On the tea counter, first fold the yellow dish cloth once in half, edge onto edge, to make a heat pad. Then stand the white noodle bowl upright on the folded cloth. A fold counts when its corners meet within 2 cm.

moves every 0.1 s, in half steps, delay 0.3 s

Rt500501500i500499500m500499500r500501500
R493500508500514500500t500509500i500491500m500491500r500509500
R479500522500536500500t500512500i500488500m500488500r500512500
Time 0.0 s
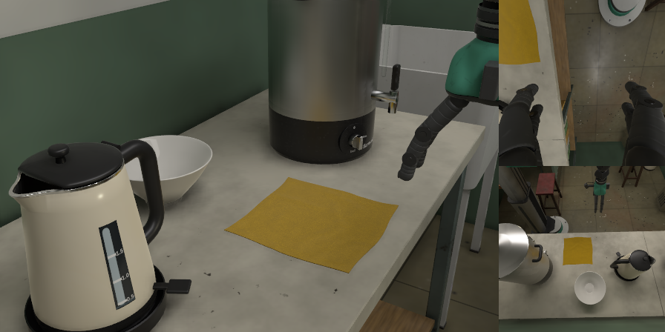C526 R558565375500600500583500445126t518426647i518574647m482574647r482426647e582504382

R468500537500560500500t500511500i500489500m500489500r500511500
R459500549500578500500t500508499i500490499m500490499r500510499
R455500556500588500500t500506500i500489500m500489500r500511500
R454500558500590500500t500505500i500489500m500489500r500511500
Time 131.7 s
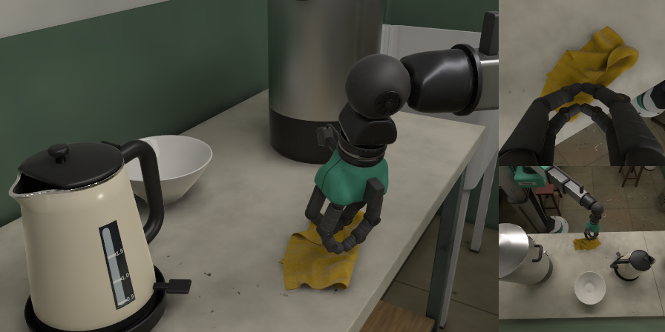C526 R527606410489597522590500543000t518494646i518507647m482504646r482491646e558546400

R476500521500472500500t500469499i500534499m500534499r500469499
R478500520500472500500t500482498i500518498
R478500520499472502500
R479500522499470502500i500501499
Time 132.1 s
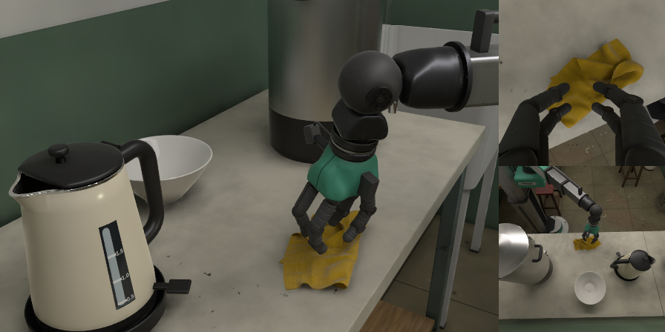C526 R523606414486597520582500557062t518462648i518539649m482537648r482461648e556546405

R479500522500470500500m500501500
R477500522500472500500r500501500
R478500520500472500500t500501500r500501500
R481500519500472500500i500499500m500499500
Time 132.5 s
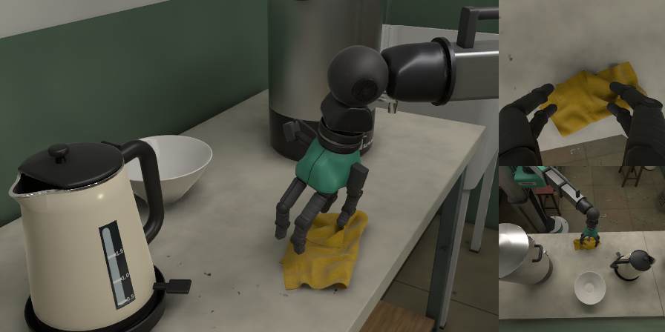C526 R518606418481597516567500574084t518450647i518550647m482549647r482450647e554546411

R484500515500478500500
R489500513500486500500
R494500506500492500500
hold
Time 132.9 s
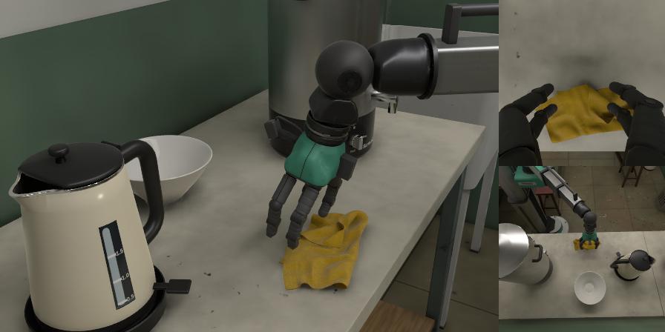C526 R514606423479597512550500586083t518451646i518549647m482549647r482451647e551546417

hold
hold
R500504500
R500514500e502514501
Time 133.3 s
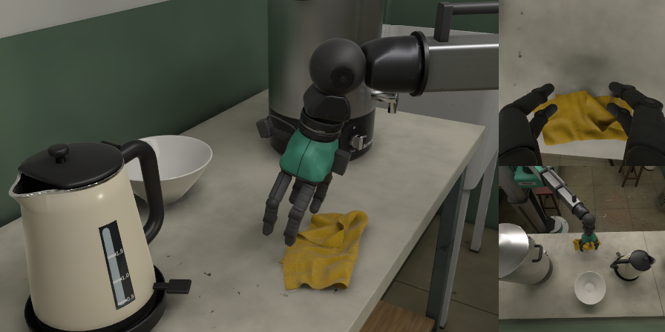C526 R513606424478597511546500589082t518451646i518549647m482549647r482451647e551546418

R500526500e502526501
R500526500e502526501
R500516500e502516501
hold
hold
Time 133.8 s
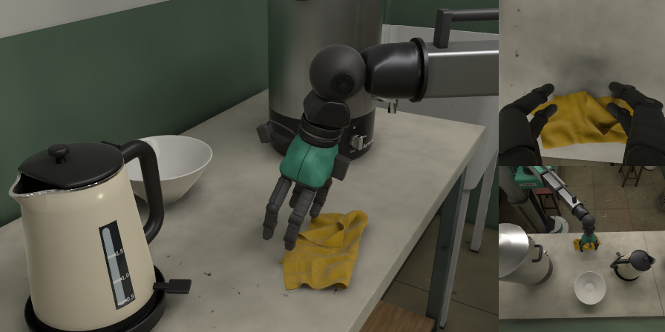C526 R513610424478597511546500589082t518451646i518549647m482549647r482451647e551550418

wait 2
R500502500
R500504500
R500506500
R500508500
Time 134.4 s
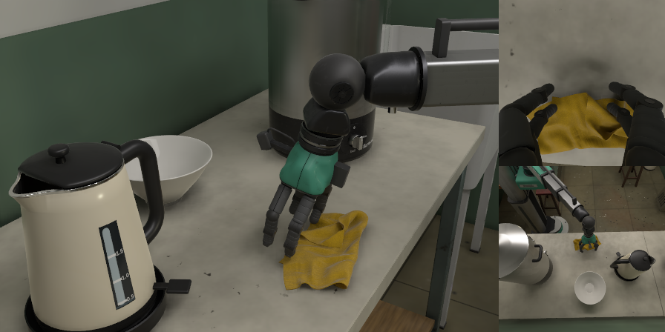C526 R513611424478597511546500589082t518451646i518549647m482549647r482451647e551551418

R500510500
R500508500
R500508500
R500508500
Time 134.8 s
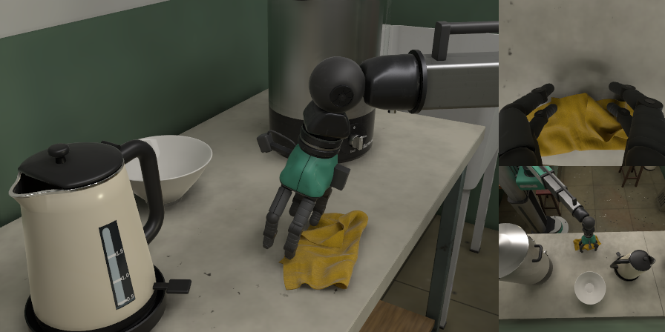C526 R513612424478597511546500589082t518451646i518549647m482549647r482451647e551553418

R500506500
R498500499
hold
R500500500r500501501
